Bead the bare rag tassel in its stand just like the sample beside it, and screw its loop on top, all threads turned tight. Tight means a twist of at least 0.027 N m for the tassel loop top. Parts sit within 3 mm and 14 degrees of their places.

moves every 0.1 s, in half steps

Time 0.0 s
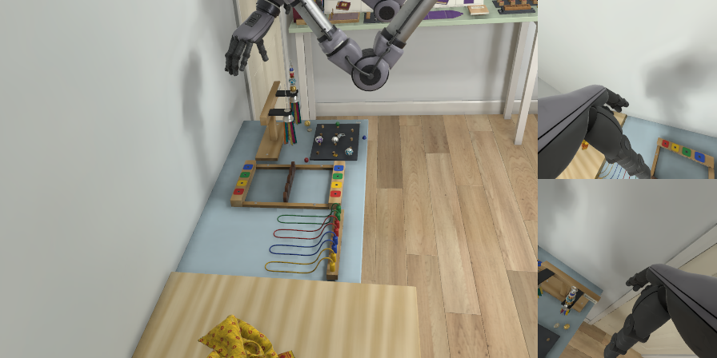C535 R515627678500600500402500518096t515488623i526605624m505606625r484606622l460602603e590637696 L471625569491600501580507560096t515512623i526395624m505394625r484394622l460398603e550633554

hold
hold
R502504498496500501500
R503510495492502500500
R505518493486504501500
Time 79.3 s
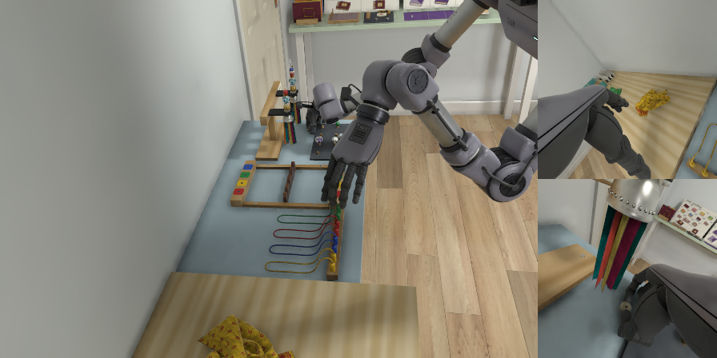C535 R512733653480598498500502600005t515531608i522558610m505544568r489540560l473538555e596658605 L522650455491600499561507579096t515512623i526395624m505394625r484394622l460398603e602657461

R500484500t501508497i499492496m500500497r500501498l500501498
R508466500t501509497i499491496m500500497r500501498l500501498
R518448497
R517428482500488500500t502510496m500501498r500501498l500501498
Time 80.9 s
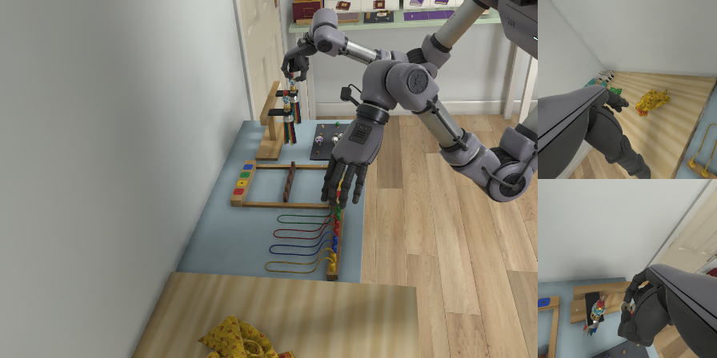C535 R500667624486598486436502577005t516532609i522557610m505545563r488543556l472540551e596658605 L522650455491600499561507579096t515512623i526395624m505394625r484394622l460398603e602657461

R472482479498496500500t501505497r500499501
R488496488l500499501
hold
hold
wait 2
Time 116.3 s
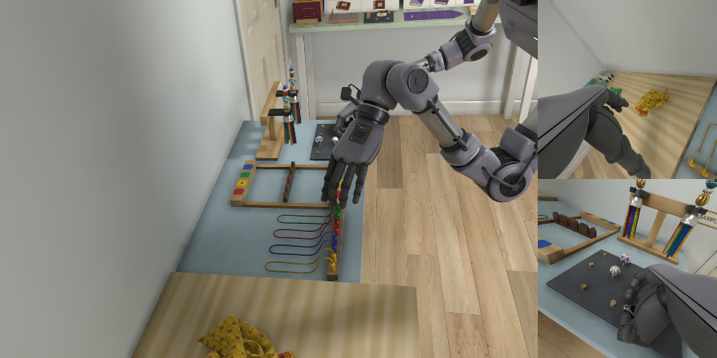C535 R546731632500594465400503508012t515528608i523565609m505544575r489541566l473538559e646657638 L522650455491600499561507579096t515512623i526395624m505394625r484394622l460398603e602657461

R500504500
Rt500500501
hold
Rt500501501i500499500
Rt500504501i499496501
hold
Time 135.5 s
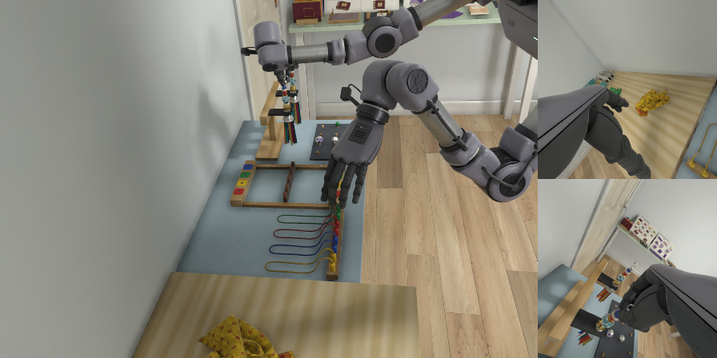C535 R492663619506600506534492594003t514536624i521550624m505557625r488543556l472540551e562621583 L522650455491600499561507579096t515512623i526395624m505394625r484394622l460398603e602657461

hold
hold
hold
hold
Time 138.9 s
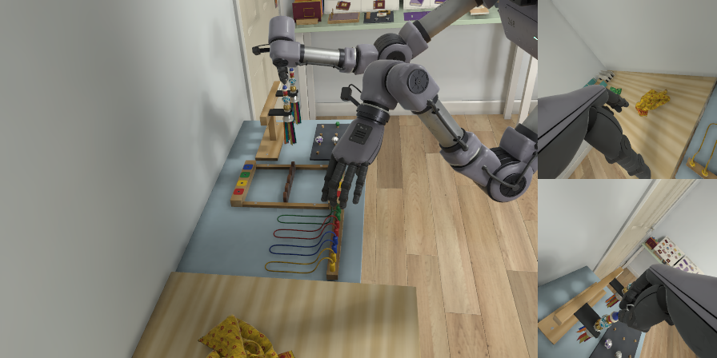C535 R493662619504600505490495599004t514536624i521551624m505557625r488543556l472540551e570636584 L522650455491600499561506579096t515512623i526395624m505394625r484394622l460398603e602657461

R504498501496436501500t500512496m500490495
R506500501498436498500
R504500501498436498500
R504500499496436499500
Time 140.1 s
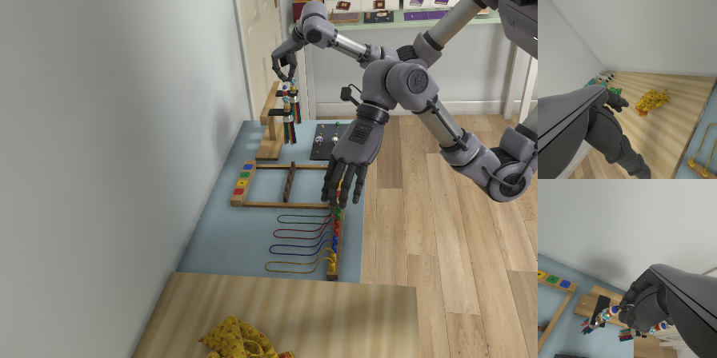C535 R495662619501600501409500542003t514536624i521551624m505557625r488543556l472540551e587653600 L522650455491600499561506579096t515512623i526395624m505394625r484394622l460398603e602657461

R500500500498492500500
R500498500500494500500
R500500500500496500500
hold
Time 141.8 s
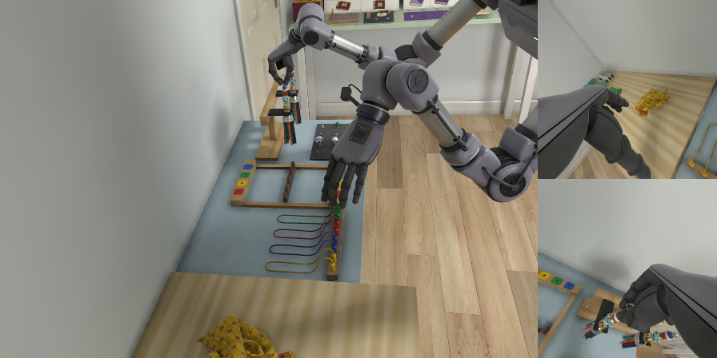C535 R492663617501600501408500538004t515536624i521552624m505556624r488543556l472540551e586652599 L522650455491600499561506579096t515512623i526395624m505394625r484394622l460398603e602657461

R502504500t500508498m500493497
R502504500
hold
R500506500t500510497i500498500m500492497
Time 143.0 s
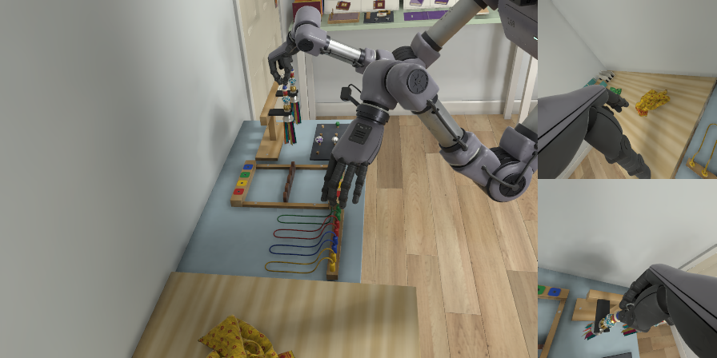C535 R492663618501600501425500566003t514536624i521551624m505557625r488543556l472540551e583651594 L522650455491600499561507579096t515512623i526395624m505394625r484394622l460398603e602657461

R500504502500582498500
R501504504500588500500
R501504504500592500500
R500504502500590500500
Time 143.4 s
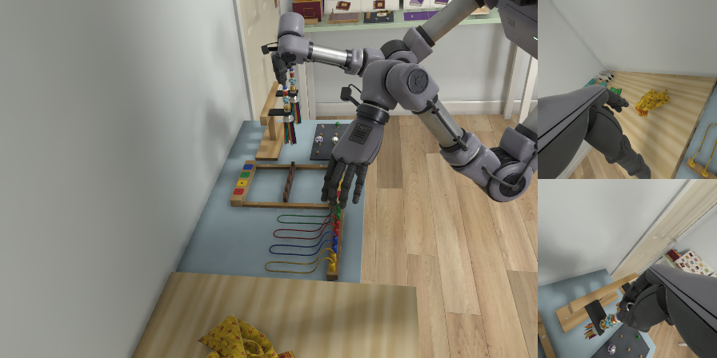C535 R491663618501600499479501598003t514536624i521551624m505557625r488543556l472540551e575642586 L522650455491600499561507579096t515512623i526395624m505394625r484394622l460398603e602657461

R500504502502584500500
R503504504502574498500
R502504502500562498500
R502504502500546500500
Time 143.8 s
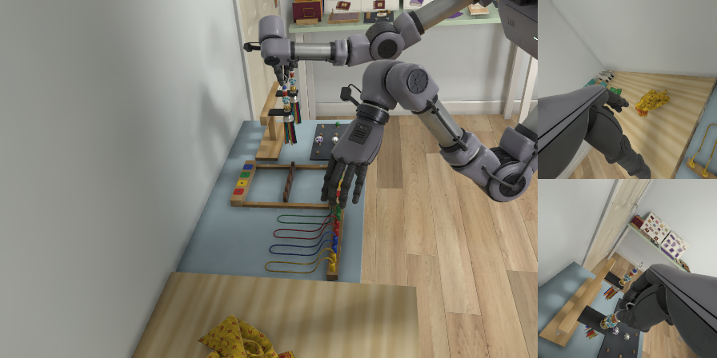C535 R491663619501600499524501597003t514536624i521551624m505557625r488543556l472540551e565628585 L522650455491600499561507579096t515512623i526395624m505394625r484394622l460398603e602657461

R502504502500532500500
R504504501500518500500
hold
R502504500
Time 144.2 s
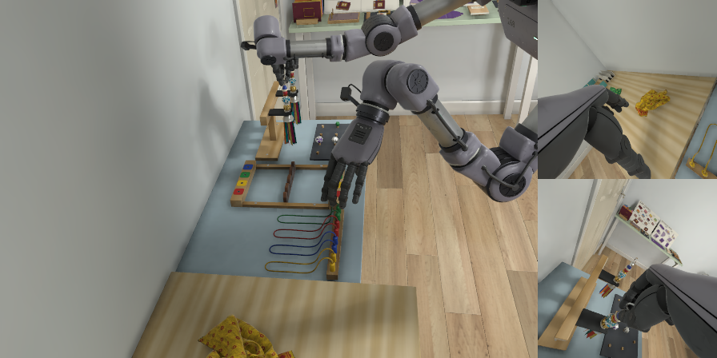C535 R492663619501600499538501592003t514536624i521551624m505557625r488543556l472540551e562622585 L522650455491600499561507579096t515512623i526395624m505394625r484394622l460398603e602657461

hold
R500504500
hold
hold
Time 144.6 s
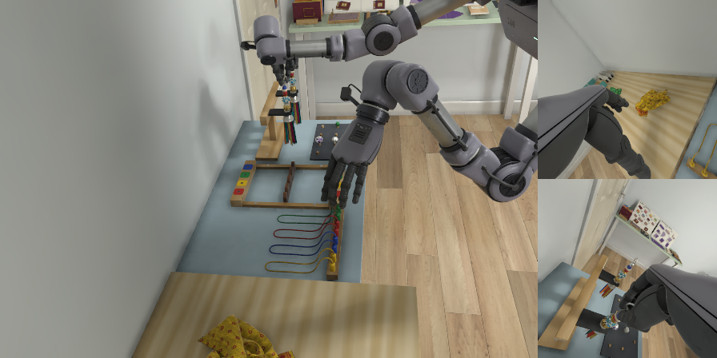C535 R492663619501600499538501592003t514536624i521551624m505557625r488543556l472540551e562622585 L522650455491600499561507579096t515512623i526395624m505394625r484394622l460398603e602657461

R500502500
R500500500
R502500500
R502498500
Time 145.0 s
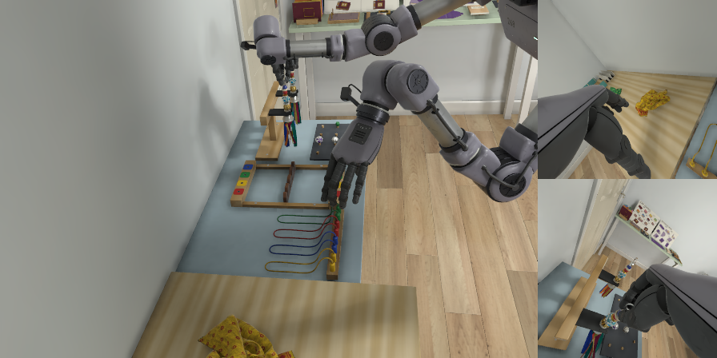C535 R492663619501600499538501592003t514536624i521551624m505557625r488543556l472540551e562622585 L522650455491600499561507579096t515512623i526395624m505394625r484394622l460398603e602657461

R502498498
Ri500499500m500490495
hold
hold
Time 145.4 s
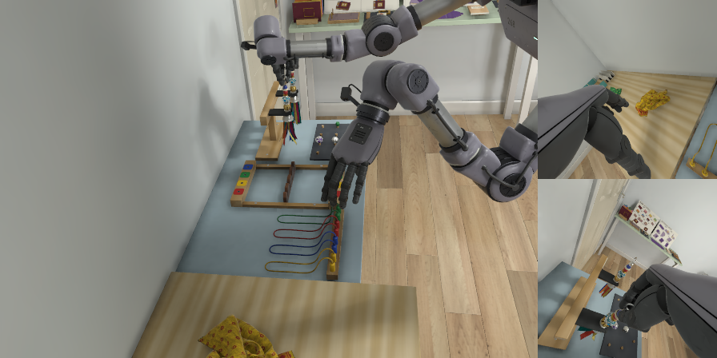C535 R492663619501600499538500592003t514536624i521552625m505557625r488543556l472540551e562622584 L522650455491600499561507579096t515512623i526395624m505394625r484394622l460398603e602657461

hold
hold
hold
hold
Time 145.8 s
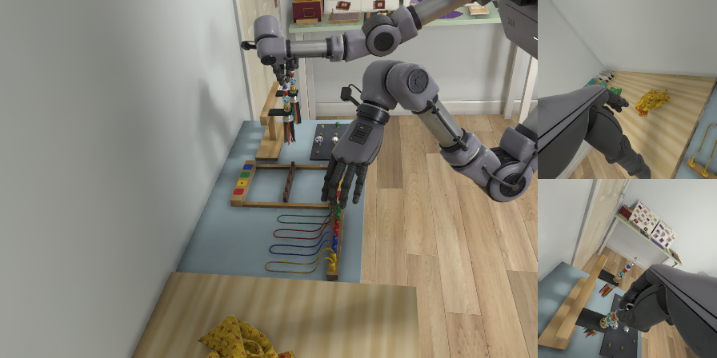C535 R492663619501600499538501592003t514536624i521552625m505557625r488543556l472540551e562622584 L522650455491600499561507579096t515512623i526395624m505394625r484394622l460398603e602657461

hold
hold
hold
hold
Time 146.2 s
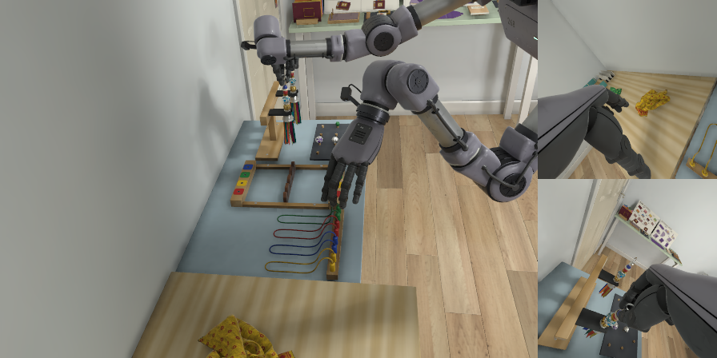C535 R492663619501600499538501592003t514536624i521552625m505557625r488543556l472540551e562622584 L522650455491600499561507579096t515512623i526395624m505394625r484394622l460398603e602657461

hold
hold
hold
hold
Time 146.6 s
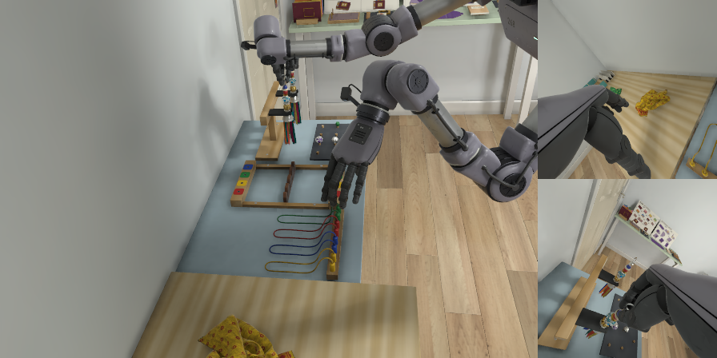C535 R492663619501600499538501592003t514536624i521552625m505557625r488543556l472540551e562622584 L522650455491600499561507579096t515512623i526395624m505394625r484394622l460398603e602657461

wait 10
R500498500
R498498502
R498498502
hold
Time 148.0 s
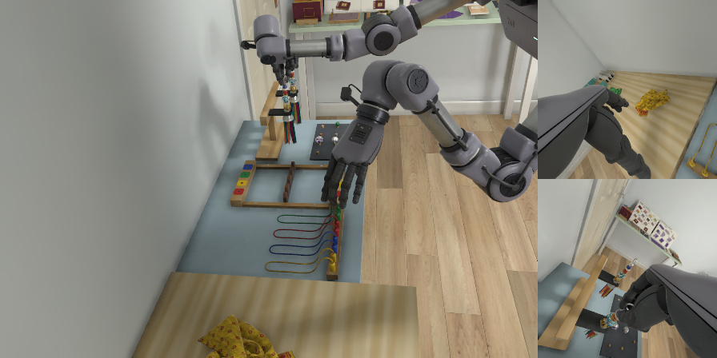C535 R492663619501600499538501592003t514536624i521552625m505557625r488543556l472540551e562622585 L522650455491600499561506579096t515512623i526395624m505394625r484394622l460398603e602657461

R500498500
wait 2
R500500500500502500500
R500500500500504502500
R500500500500508502500
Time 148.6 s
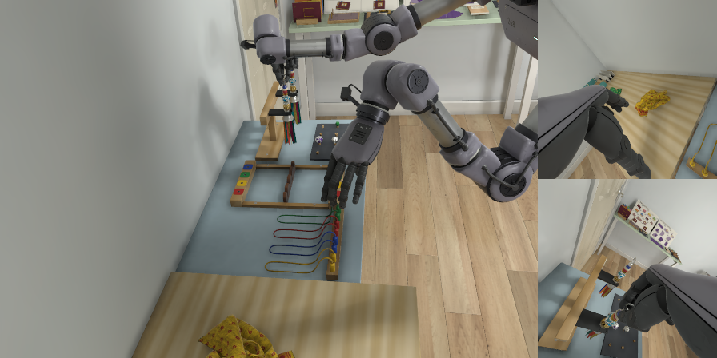C535 R492663619500600499540501592003t514536624i521552625m505557625r488543556l472540551e562622585 L522650455491600499561507579096t515512623i526395624m505394625r484394622l460398603e602657461

R500502500500512500500
R498502500500514500500
R498502500500514500500
R500502500500510500500
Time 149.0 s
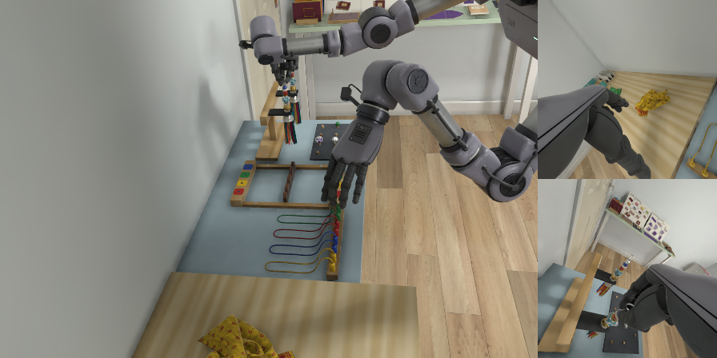C535 R492663619500600499549500587003t514536624i521552625m505557625r488543556l472540551e560617585 L522650455491600499561507579096t515512623i526395624m505394625r484394622l460398603e602657461

R500500500500506500500
hold
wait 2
Rt500506499m500495498
Rt499500500i500499500m500499500
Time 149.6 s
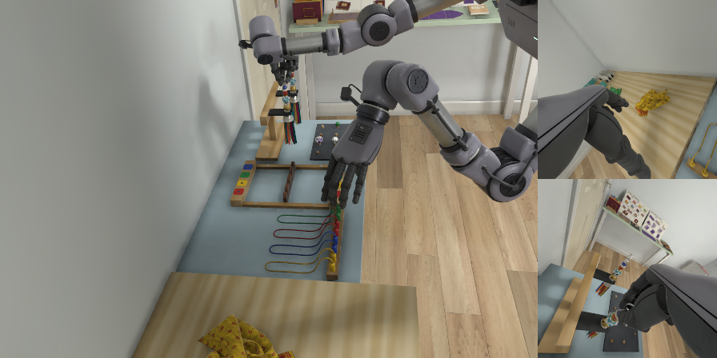C535 R492663619500600499550500586004t514536624i521552625m505557625r488543556l472540551e559615585 L522650455491600499561506579096t515512623i526395624m505394625r484394622l460398603e602657461

Rt500499500i500501500m500501500
hold
Ri500502500m500501500
Rt500499500i500502500m500501500
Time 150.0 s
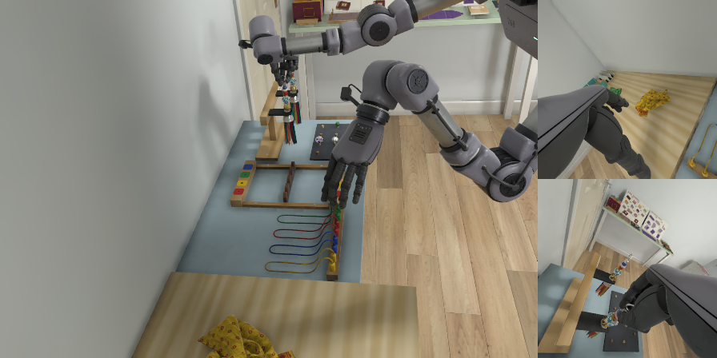C535 R492663619500600499550500586007t514534625i521553624m505558625r488543556l472540551e559615585 L522650455491600499561507579096t515512623i526395624m505394625r484394622l460398603e602657461

Rt500495499i501506500m500505499
Rt501491500i501512501m500510500r500498504l500499504
Rt501494500i501511501m500508501r500497506
Rt501498500m500503501r500497507l500499504
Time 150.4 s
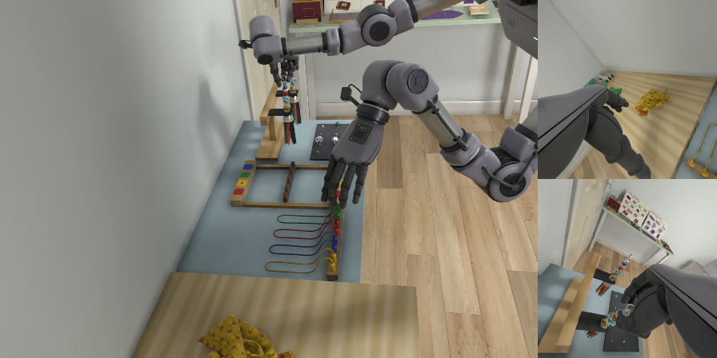C535 R492663619500600499550500586024t515527624i522564625m505567625r489540561l472539554e559615585 L522650455491600499561507579096t515512623i526395624m505394625r484394622l460398603e602657461

Ri500503500r500499506l500499504
Rl500499504
Rl500499503
Rr500500501l500499502
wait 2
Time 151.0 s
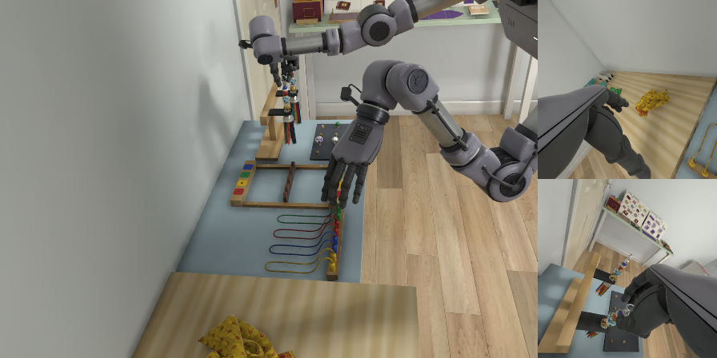C535 R492663619500600499550500586024t515527624i522566625m505566625r489540566l473538559e559615585 L522650455491600499561507579096t515512623i526395624m505394625r484394622l460398603e602657461

hold
R502500500
R502500500500498500500
R504500499500496500500
R504498497500494500500
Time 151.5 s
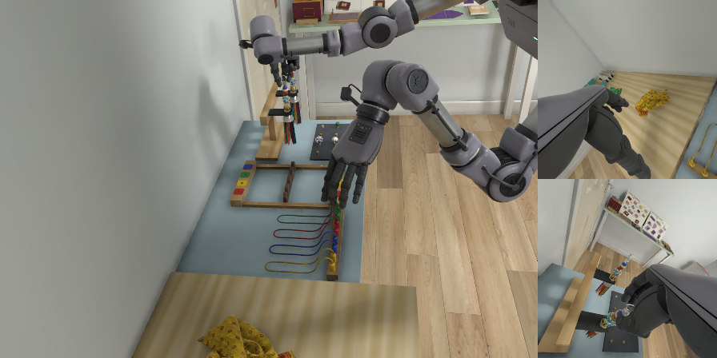C535 R492663619500600499549501587024t515527624i522566625m505566625r489540566l473538559e560617585 L522650455491600499561506579096t515512623i526395624m505394625r484394622l460398603e602657461

R504498497502490500500
R502500498502476500500
R502502498500456500500
R502502498500430500500
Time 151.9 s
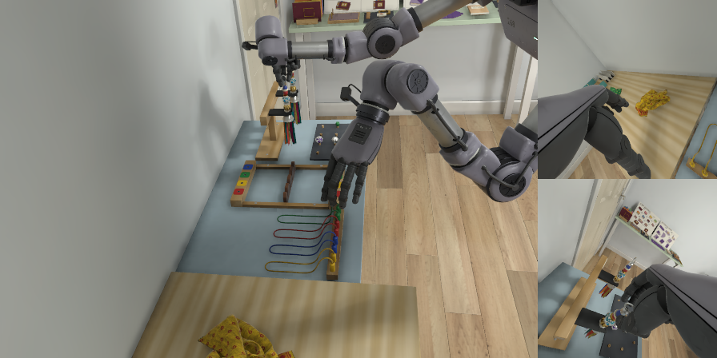C535 R492663618500600500532500595024t515527624i522566625m505566625r489540566l473538559e564626584 L522650455491600499561506579096t515512623i526395624m505394625r484394622l460398603e602657461

R502500500500410500500
R502502500500402500500
R500500500500398500500
R500498500500398502500
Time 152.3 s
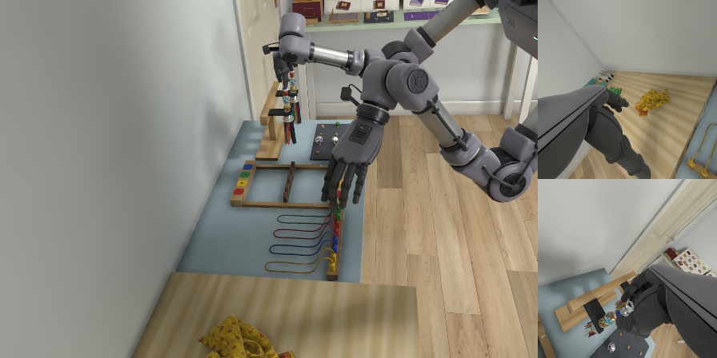C535 R493663618500600499474501596024t515527624i522566625m505566625r489540566l473538559e577645587 L522650455491600499561506579096t515512623i526395624m505394625r484394622l460398603e602657461

R502498500500398502500
R502500500500400500500
R500500500500400500500
R500498502498400500500
